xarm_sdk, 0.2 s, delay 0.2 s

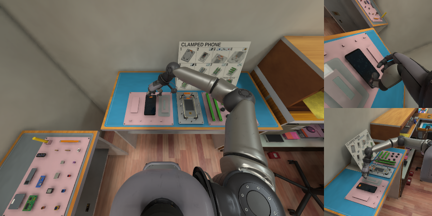R 512 43 84, 0 0 -100, -8 100 0, 9, tips 15 24 90, 15 55 92, 5 36 62, -8 34 55. Base. Head 0 59. Camera 119 -1 602, 51 0 -86, 0 -100 0
arm.set_servo_cartesian([511.6, 42.6, 84.3, -180.0, -0.1, -175.2])
arm.set_gripper_position(96)
arm.move_thumb(14.7, 23.9, 90.5)
arm.move_index(14.6, 55.2, 92.1)
arm.move_middle(5.5, 36.0, 62.3)
arm.move_ring(-8.3, 33.8, 55.1)
base.move(0.0, 0.0, 0.0)
head.move(0.1, 59.0)

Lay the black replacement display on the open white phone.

arm.set_servo_cartesian([521.4, 74.3, 39.2, -179.9, 0.3, -174.1])
arm.set_gripper_position(95)
arm.move_thumb(14.7, 23.5, 90.5)
arm.move_index(15.1, 55.1, 92.2)
arm.move_middle(5.5, 36.1, 62.0)
arm.move_ring(-8.3, 33.8, 54.7)
base.move(-0.2, 0.2, 0.0)
